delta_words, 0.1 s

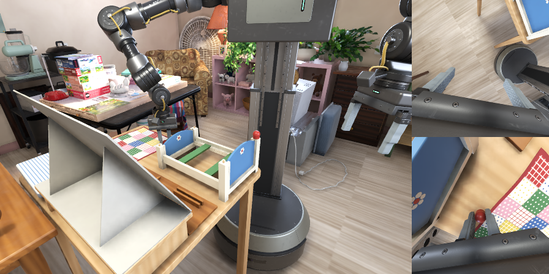R -183 455 844, 0 100 0, -99 0 -14, 23. L 372 260 490, -17 99 -2, -14 0 99, 110. Base. Camera 491, -1 46 89, 100 3 0

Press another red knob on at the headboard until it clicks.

R right 13 up 49 near 19 tipaway 0 close 23 L right 0 B500500500
